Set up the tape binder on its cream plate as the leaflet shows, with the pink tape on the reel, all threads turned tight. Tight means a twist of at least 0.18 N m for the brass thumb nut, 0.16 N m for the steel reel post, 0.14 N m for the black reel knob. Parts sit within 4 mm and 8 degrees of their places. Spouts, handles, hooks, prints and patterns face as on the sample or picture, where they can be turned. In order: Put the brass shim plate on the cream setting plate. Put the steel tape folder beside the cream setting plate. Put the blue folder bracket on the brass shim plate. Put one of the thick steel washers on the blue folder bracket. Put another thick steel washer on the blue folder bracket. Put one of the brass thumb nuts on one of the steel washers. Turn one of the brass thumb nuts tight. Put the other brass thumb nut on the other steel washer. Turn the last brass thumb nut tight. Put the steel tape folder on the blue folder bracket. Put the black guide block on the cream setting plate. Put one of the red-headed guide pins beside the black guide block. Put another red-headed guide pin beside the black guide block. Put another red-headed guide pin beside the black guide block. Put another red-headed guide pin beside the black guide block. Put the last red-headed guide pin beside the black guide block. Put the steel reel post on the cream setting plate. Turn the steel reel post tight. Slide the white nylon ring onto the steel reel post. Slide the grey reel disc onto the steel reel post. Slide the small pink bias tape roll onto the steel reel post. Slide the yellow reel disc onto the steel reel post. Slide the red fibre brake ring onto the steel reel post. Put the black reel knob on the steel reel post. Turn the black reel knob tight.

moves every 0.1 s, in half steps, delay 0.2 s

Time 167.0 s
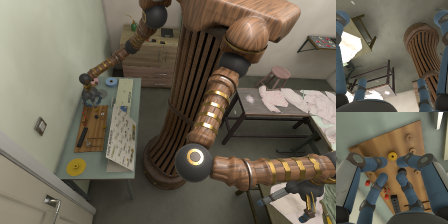C552 R372809496500600500551500414034t500473679i526500679m500527679r474500679e454698546 L631684296500600500409500459195t500610679i610500679m500390679r390500679e529625301

R503552499499472502500
R503558499499476502500
R502550501502486501500
R502538501
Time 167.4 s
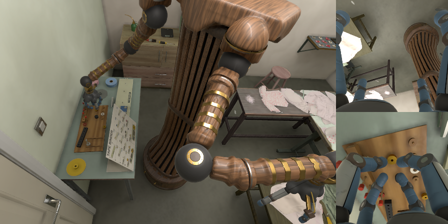C552 R373817496500600500563499423034t500473679i526500679m500527679r474500679e451698545 L631684296500600500409500459195t500610679i610500679m500390679r390500679e529625301

R502524501499500502500
R504514502
hold
R502500501
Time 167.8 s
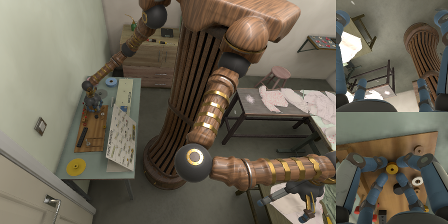C552 R373826496501600500568500427034t500473679i526500679m500527679r474500679e449699540 L631684296500600500409500459195t500610679i610500679m500390679r390500679e529625301

Rt500503500i497500500m500498500r502500500
Rt500505500i495500500m500496500r504500500
Rm500496500r504500500
Rt500505500i495500500m500495500r505500500
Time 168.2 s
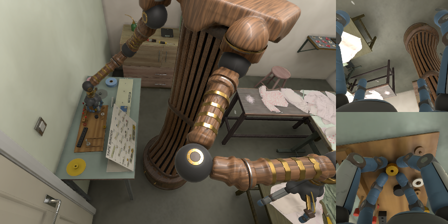C552 R373827496500600500568500427033t500474679i526500679m500526679r474500679e449700539 L631684296500600500409500459195t500610679i610500679m500390679r390500679e529625301

Rt500505500i495500500m500495500r505500500
Rt500505500i495500500m500495500r505500500
Rt500501499i498500499m500499499r501500499
Rt500504497i493500496m500493496r506500496
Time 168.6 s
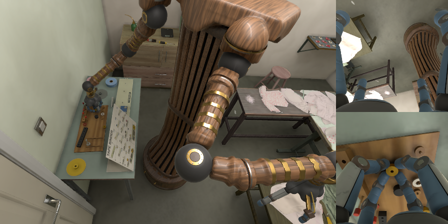C552 R373827496500600500568500427022t500480679i521500680m500522679r479500679e449700539 L631684296500600500409500459195t500610679i610500679m500390679r390500679e529625301

Rt500508495i488500493m500488493r512500493
Rt500510494i485500491m500485492r515500492
hold
Rt500509495i486501492r513499493
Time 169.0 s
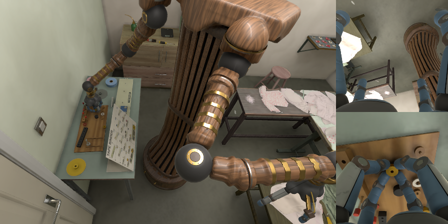C552 R373827496500600500568500427020t500481678i520500679m500520678r480500678e449700539 L631684296500600500409500459195t500610679i610500679m500390679r390500679e529625301

hold
hold
Rm499486493
hold
R502498501
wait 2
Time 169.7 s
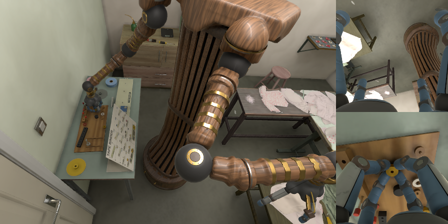C552 R373827496500600500568500427019t500482678i519500678m500520678r481501678e449700539 L631684296500600500409500459195t500610679i610500679m500390679r390500679e529625301

R504480502500494500500
R508460502500484500500
R526450506500468500500
R551452509500452500500
R575460514500446500500
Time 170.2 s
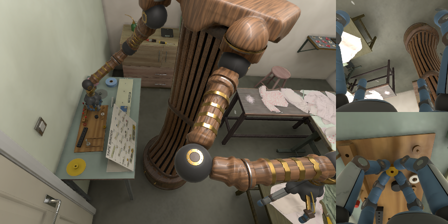C552 R374822496500600500574500433019t500482678i519500678m500520678r481500678e449698543 L631684296500600500409500459195t500610679i610500679m500390679r390500679e529625301

R594472517498446499500
R605484517499446497500
R607490518501444498500
R605494518499444497500
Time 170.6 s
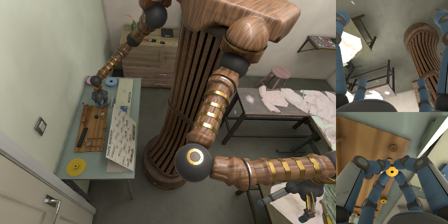C552 R391814499499600500595501468019t500482678i519500678m500520678r481500678e456690558 L631684297500600500409500459195t500610679i610500679m500390679r390500679e529625301

R605496518499446497500
R607500518499446497500e541474535
R602502518499446497500t500508496i486502493m498486492r513498493e539480530
R591506515501446498500e505474522
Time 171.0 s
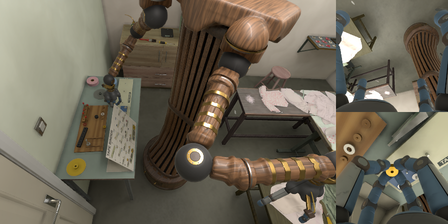C552 R415813502499600500600501510019t500482678i519500678m500520678r481500678e461680570 L631684296500600500409500459195t500610679i610500679m500390679r390500679e528625301

R572512513501448498500e480474515
R545520508499458497500
R524522505499472497500
R510512503500486500500
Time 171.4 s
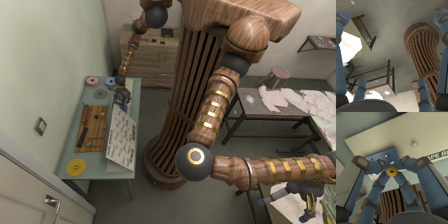C552 R433815505499600500588500548019t500481678i519500678m499520678r480500678e465675575 L631684296500600500409500459195t500610679i610500679m500390679r390500679e528625301

R504504502500496500500
hold
hold
hold
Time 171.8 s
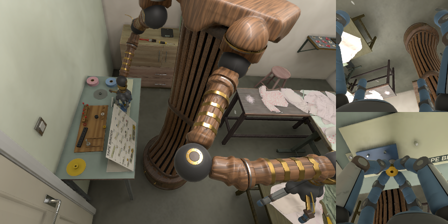C552 R434818506500600500583500556019t500481678i519500678m499520678r480500678e462674575 L630684296500600500409500459195t500610679i610500679m500390679r390500679e528625301

R501502503
R503506504
R504508502i486501493m500487493
R502508501
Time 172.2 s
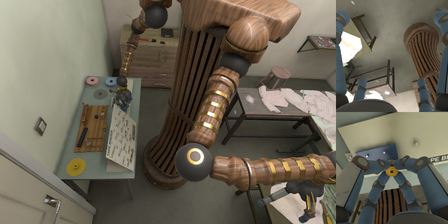C552 R435818506500600500583500556019t500481678i519500678m499520678r480500678e462674575 L631684296500600500409500459195t500610679i610500679m500390679r390500679e528625301

R502508501
R502508501
R502510501
R501510503
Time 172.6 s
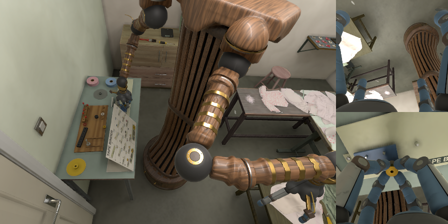C552 R435820506500600500583500556019t500481678i519500679m500520678r480500678e462676574 L631684296500600500409500459195t500610679i610500679m500390679r390500679e528625301

hold
hold
R504500502500542500500
R504500502500586500500e608546492
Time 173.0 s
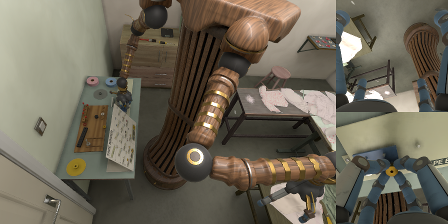C552 R435822506500600500583500556019t500481678i519499678m500519678r480499678e462677573 L631684296500600500409500459195t500610679i610500679m500390679r390500679e528625301

R504500502500600500500
R504500502500600500500
R502500501500600500500e614556457
R502500501500600500500
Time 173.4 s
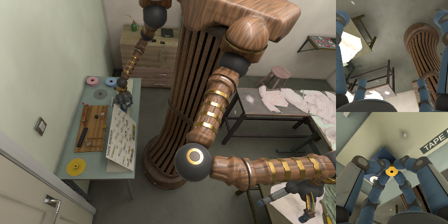C552 R435822506500600500600500509019t500481678i519499678m500519678r480500678e480684571 L631684296500600500409500459195t500610679i610500679m500390679r390500679e528625301

R502500501502600501500
R502500501502602501500
R502500501500602500500
R501500503500600500500
